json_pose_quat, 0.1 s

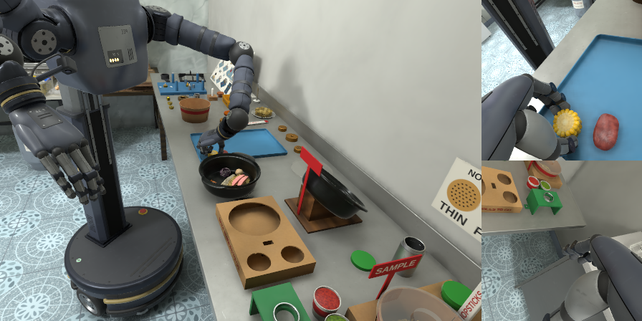R 455 -423 264, 0 0 -100, 100 0 0, 96, tips 15 -12 123, 21 106 124, 4 106 125, -13 107 122, -28 104 102. L 376 158 24, -6 25 -97, 98 22 0, 35, tips 15 -21 125, 24 -71 126, 6 -71 125, -10 -40 66, -22 -39 59. Base. Camera 898 -672 582, -37 77 -51, 88 48 8
{"right": {"position": [0.455, -0.423, 0.264], "rotation": [0.000, -0.707, -0.707, 0.000], "gripper": 0.096, "thumb": [0.015, -0.012, 0.123], "index": [0.021, 0.106, 0.124], "middle": [0.004, 0.106, 0.125], "ring": [-0.013, 0.107, 0.122], "little": [-0.028, 0.104, 0.102]}, "left": {"position": [0.376, 0.158, 0.024], "rotation": [0.103, -0.620, -0.774, -0.082], "gripper": 0.035, "thumb": [0.015, -0.021, 0.125], "index": [0.024, -0.071, 0.126], "middle": [0.006, -0.071, 0.125], "ring": [-0.010, -0.040, 0.066], "little": [-0.022, -0.039, 0.059]}, "base": [0.000, 0.000, 0.000]}

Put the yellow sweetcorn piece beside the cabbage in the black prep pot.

{"left": {"gripper": 0.021, "thumb": [0.015, -0.023, 0.124], "index": [0.024, -0.070, 0.125], "middle": [0.006, -0.069, 0.125], "ring": [-0.010, -0.041, 0.066]}}
